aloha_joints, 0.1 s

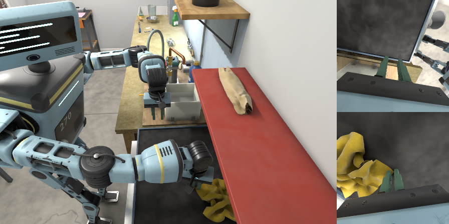R joints 102 14 -91 36 -91 83 -60, 669 -217 14, 5 1 -100, -99 15 -5, 9. L joints 111 15 -82 85 94 -100 -11, 488 31 144, 0 -1 -100, -99 -14 0, 26. Torso joints 483. Base. Camera 590 -599 746, -6 74 -67, 100 9 0
[1.931, 0.256, -1.424, 1.477, 1.642, -1.742, -0.192, 0.23, 1.783, 0.246, -1.589, 0.622, -1.592, 1.449, -1.048, 0.08, 0.483, 0.000, 0.000, 0.000]

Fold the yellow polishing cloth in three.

[1.931, 0.255, -1.424, 1.477, 1.642, -1.742, -0.192, 0.23, 1.783, 0.260, -1.590, 0.652, -1.593, 1.449, -1.031, 0.03, 0.483, 0.000, 0.000, 0.000]
